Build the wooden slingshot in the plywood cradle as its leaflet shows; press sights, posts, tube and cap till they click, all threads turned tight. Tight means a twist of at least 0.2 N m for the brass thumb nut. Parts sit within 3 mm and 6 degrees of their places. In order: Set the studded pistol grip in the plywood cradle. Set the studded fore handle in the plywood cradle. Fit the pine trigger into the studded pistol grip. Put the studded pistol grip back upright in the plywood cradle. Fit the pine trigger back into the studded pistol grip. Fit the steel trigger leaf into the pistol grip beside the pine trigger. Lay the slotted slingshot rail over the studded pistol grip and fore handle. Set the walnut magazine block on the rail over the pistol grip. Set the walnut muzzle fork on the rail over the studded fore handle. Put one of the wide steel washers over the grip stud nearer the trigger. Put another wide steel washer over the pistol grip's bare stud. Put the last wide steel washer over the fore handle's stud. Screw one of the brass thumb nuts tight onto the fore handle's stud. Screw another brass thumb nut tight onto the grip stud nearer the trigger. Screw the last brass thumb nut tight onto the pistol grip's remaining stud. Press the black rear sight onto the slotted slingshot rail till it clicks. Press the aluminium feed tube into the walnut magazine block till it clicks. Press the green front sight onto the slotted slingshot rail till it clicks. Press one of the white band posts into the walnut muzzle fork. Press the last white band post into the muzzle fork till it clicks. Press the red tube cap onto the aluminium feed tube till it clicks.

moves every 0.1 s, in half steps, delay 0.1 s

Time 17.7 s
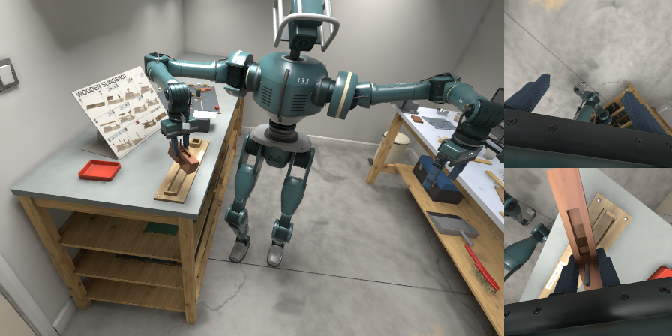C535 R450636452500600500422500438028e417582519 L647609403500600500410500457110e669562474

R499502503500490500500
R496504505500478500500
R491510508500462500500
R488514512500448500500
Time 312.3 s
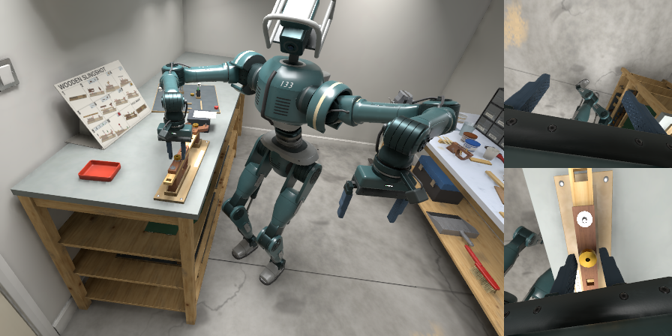C535 R445647460500600501403500475034e429594533 L576609363500600500400500505110e629564415

R500500500500386500500
R500500500500388500500
R500498500499388498500
R500498500499386498500
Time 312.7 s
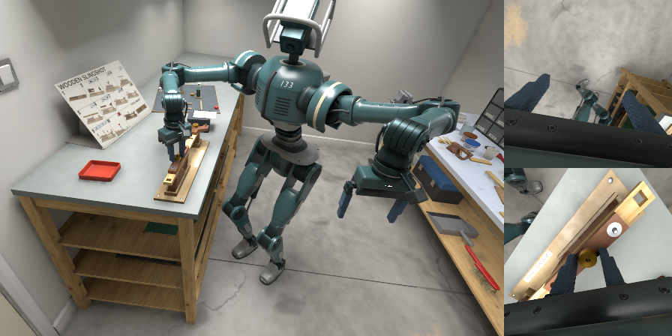C535 R445647460500600501453501412034e429594533 L576609363500600500400500505110e629564415

R500500500498388501500
R500500500498388501500
R500500500500388500500
R500500500500386500500
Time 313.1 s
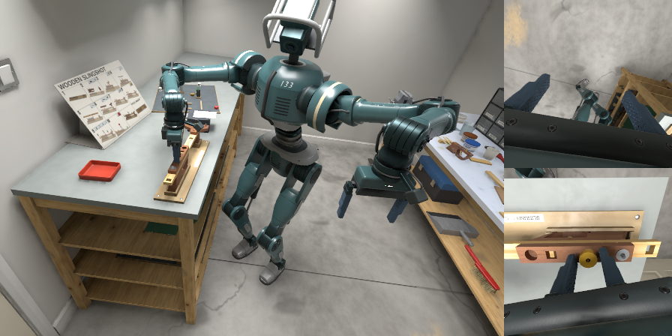C535 R445647460500600500532500405034e429593533 L576609363500600500400500505110e629564415

R500500500500386500500
R500500500500388500500
R500500500500388500500
R500500500500402500479
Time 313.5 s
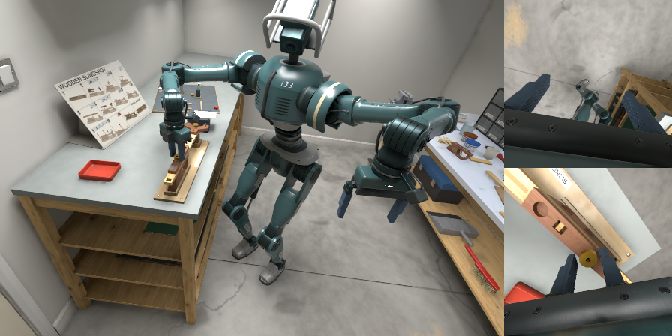C535 R445647460500600501591500459034e429593533 L576609363500600500400500505110e629564415

R500500500500478500500
R500500500500562500500
R500500500500606500500e498496501
R500500500500614500500
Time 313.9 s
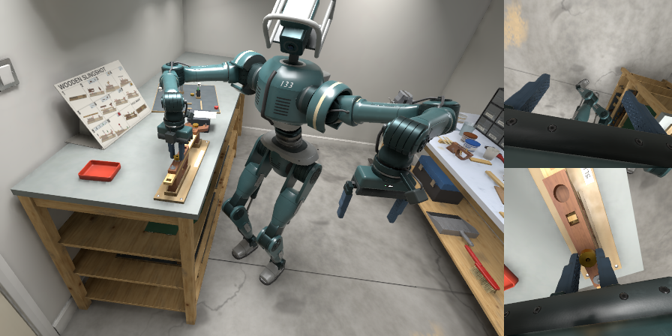C535 R445647460500600500591500458024e428593533 L576609363500600500400500505110e629565415

R500500500500616500500
R500500500500616500500
R500500500502614499500
R500500500502614499500
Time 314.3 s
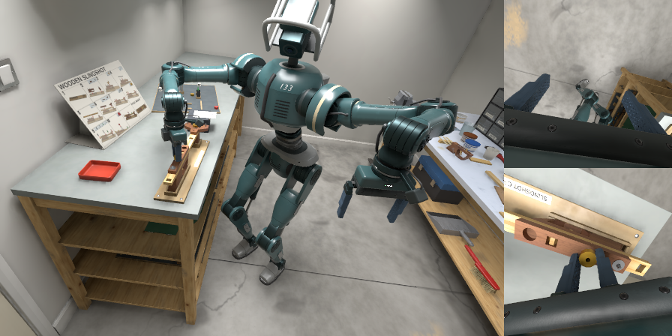C535 R445647460500600500529500404024e428593533 L576609363500600500400500505110e629565415

R500500500502614499500
R500500500500614500500
R500500500502614499500
R500502500502614499500
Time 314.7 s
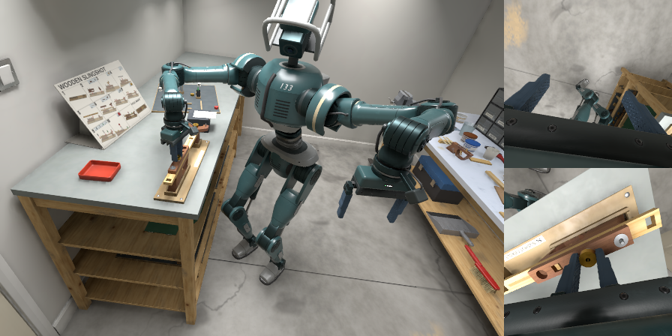C535 R445647460500600500449500414024e428594533 L576609363500600500400500505110e629565415

R500502500502616499500
R500502500500612500500
R500502500500594500500
R500502500502574499500
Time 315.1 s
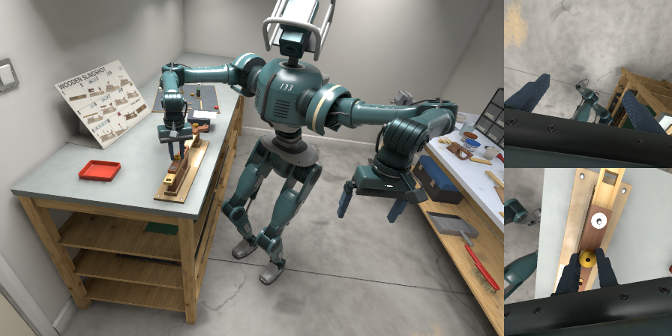C535 R445647460500600500403500478024e428594533 L576609363500600500400500505110e629565415

R500500500502564499500
R500500500500562500500
R500500500500562500500
R500500500500562500500
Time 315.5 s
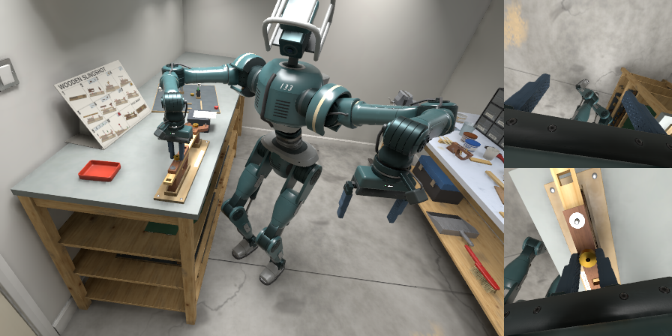C535 R445647460500600500403500525024e429595533 L576609363500600500400500505110e629566415

R500500500500562500500
R500500500500562500500
R500500500500562500500
R500500500500562500500
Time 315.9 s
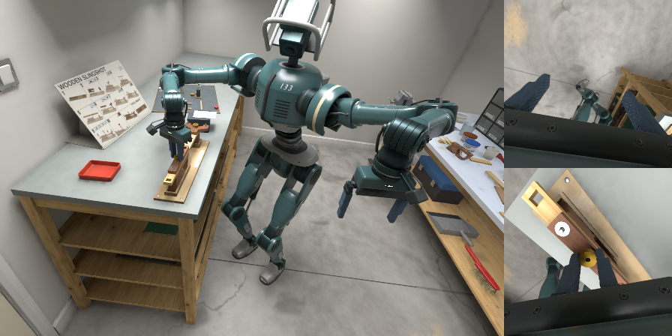C535 R445647460500600500424500564024e429595533 L576609363500600500400500505110e629565415

R500500500500564500500
R500500500500562500500
R500500500500484500500
hold
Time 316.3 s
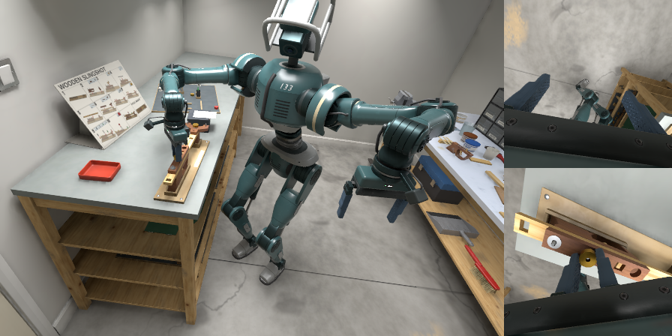C535 R445647460500600500453499588024e429596533 L576609363500600500400500505110e629565415

hold
hold
hold
R500500500500500500512
hold
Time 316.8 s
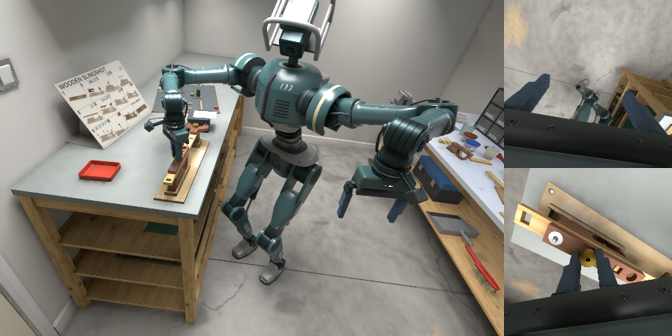C535 R445647460500600501439499579023e429596533 L576609363500600500400500505110e629565415

hold
hold
R500496500
R500480500
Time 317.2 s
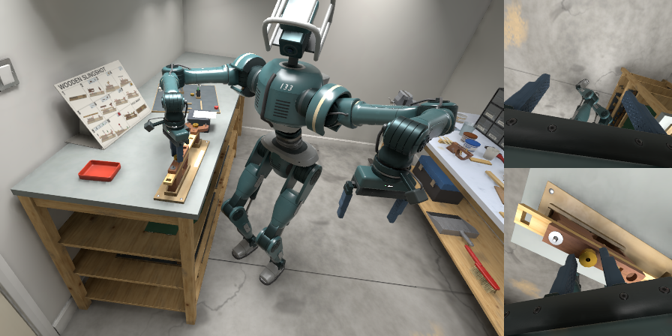C535 R445647460500600501439499579035e429595533 L576609363500600500400500505110e629565415

R500466507500498500504
R498456524500496500500
R495458550500492500500
R490476581500488500500
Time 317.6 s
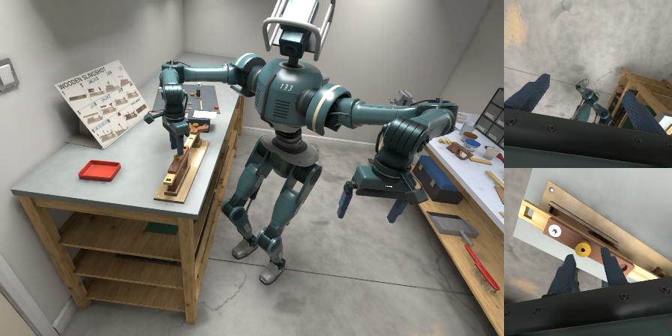C535 R444639465499600500436499577039e427592537 L576609363500600500400500505110e629565415

R489496607500482500500
R489504626500480500500
R487504634500480500500
R486504636502478499500
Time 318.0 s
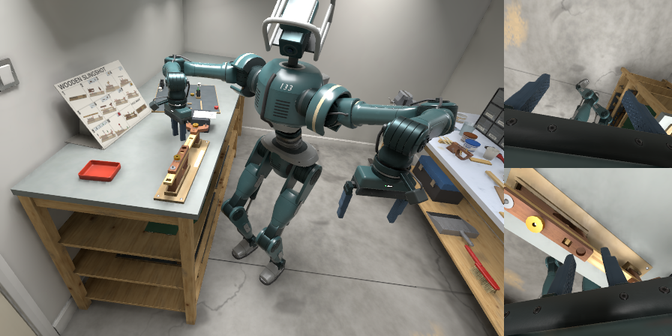C535 R442638490499600500426500568039e426593563 L576609363500600500400500505110e629566415

R487506634502478499500
R487506634502478499500
R486506636502478499500
R486504636500478500500
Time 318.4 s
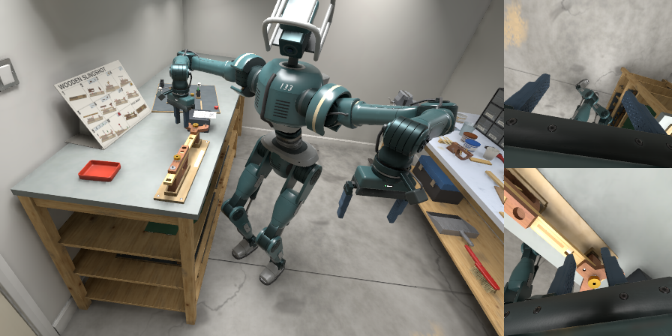C535 R439639518500600500416500555039e436592593 L576609363500600500400500505110e629566415

R487506634500478500500
R487506634503478501500
R487508634503478501500e618492600
R487512634500478500500
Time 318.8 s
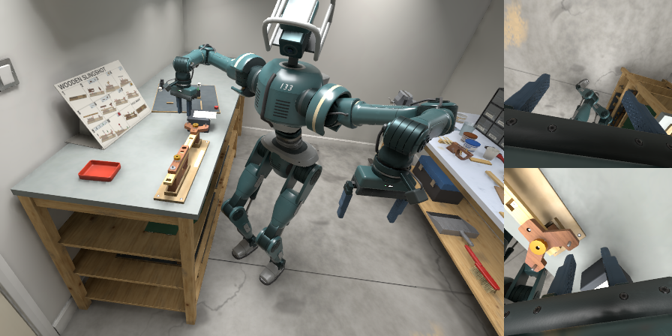C535 R436640547500600500409500541039e459590618 L576609363500600500400500505110e629566415

R486514632500478500500
R485514635503480501500
R484514633503478501500e610498536
R486514632500478500500
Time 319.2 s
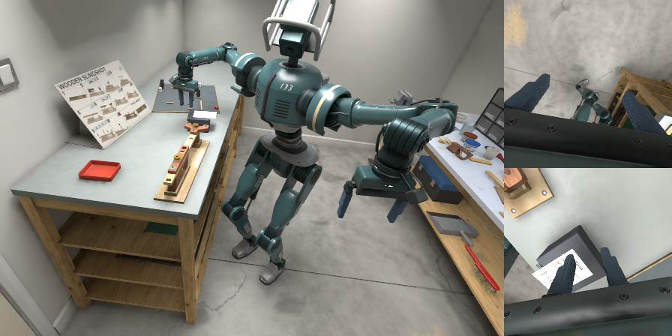C535 R433643575500600500403500526039e485588630 L576609363500600500400500505110e629565415

R486514632500478500500
R487514634501478502500e567498507
R485514635501478502500
R485514635501478502500e533506501
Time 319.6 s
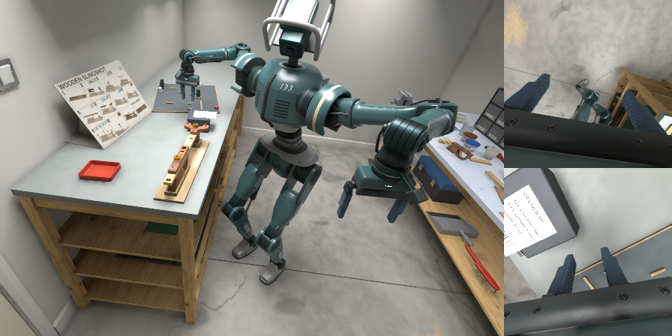C535 R430646604500600499401500511039e500588632 L576609363500600500400500505110e629566415

R486514632502478499500e522506501
R486516632502476499500e507506500
R486516632501476502500e496508500
R484514633501478502500e484510500
